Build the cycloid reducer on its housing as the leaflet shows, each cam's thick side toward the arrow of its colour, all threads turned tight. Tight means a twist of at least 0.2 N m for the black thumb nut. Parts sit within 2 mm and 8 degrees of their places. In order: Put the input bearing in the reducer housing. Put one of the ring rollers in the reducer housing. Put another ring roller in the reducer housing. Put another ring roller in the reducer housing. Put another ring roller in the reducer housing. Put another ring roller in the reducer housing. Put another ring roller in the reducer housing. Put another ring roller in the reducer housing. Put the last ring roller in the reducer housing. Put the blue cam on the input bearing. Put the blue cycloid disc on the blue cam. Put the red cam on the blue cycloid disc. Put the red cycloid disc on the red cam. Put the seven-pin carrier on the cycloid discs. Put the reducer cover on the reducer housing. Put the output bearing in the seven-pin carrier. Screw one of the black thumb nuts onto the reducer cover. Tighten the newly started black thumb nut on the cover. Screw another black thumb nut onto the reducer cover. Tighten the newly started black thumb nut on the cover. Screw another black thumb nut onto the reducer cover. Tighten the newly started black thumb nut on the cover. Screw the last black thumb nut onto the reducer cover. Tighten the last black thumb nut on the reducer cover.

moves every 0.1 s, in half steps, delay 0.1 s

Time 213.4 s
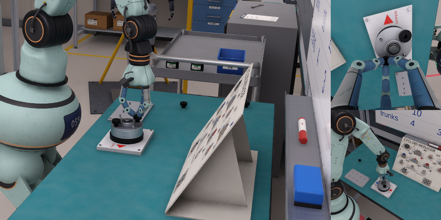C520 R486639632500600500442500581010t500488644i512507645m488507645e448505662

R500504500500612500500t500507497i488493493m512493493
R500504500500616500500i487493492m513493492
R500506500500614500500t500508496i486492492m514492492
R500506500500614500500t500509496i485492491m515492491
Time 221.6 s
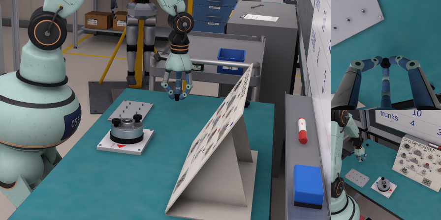C520 R515645694501600500588499548019t500482647i514508646m485509647e465512683

R427478396499428502500i483490490m518489489
R429480397497428501500
R429482397497430501500
R427480396497430501500
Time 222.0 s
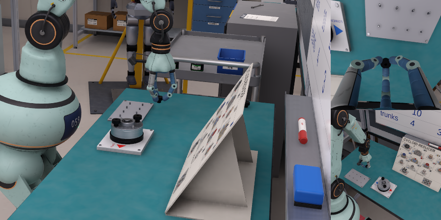C520 R500640672501600501551499586018t500483646i514509646m485509647e452505674

R427480396497430501500
R431482398497430501500
R435486403497428501500
R445496420496430502500
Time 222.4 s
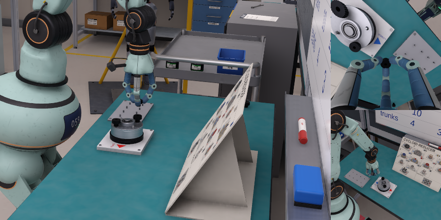C520 R484636649501600501500499600018t500483646i514509646m485509646e441501670

R455504435496432502500
R474514458496448502500
R487518478499468502500
R495514492499484502500
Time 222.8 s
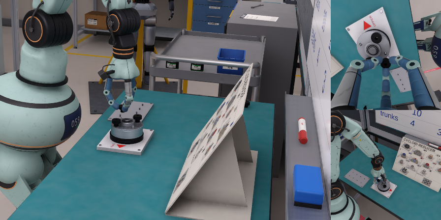C520 R474637636501600501455500589018t500483646i514509646m485509646e439501666

Rt500510496i488493494m513492494
hold
Rm513492493
Rt500510495
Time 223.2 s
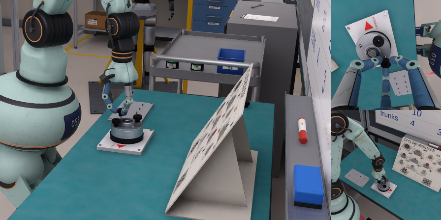C520 R474638635500600500448500586019t500482647i515509646m485509647e441502665

hold
hold
R500502500
R501504498
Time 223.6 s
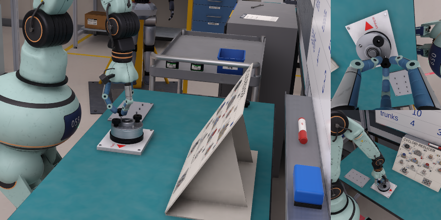C520 R474638635500600500448500586019t500482646i515509646m485509647e441502665

R501506498
R501506498
R500508500
R500508500
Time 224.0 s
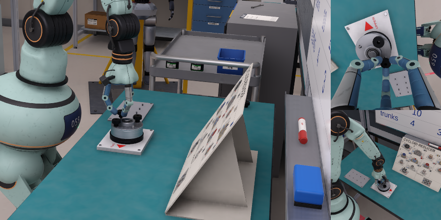C520 R474640634500600500448500586019t500482646i515509646m485509647e442502664

hold
R500502500
hold
hold
R500502500500548500500
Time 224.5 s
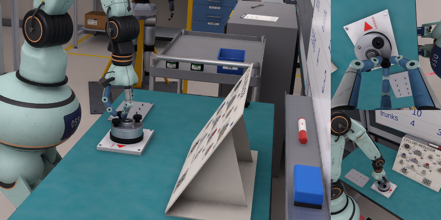C520 R474641634500600500448500586019t500482646i515509647m485509647e443503663

R500502500500598500500
R500502500500618500500t500511495i486493493m513491493
R500502500500620500500t500512494i484492491m514489491
R500502500500620500500t500513493i483491490m516488490
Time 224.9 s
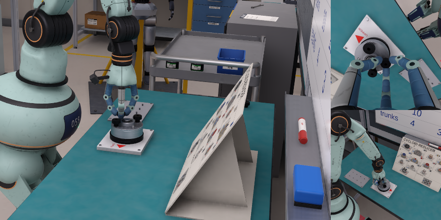C520 R474641634500600500504500600019t500482646i515508647m485509647e443503663

R500502500500618500500t500514493i482490490m517488490
R500502500500618500500
R500502500500618500500
R500502500500616500500
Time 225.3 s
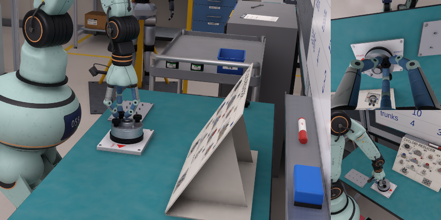C520 R474641634500600500581500558018t500483646i515508646m485509647e443503663

R500502500501618498500
R500502500501618498500
R500502500500620500500
R500502500502620501500
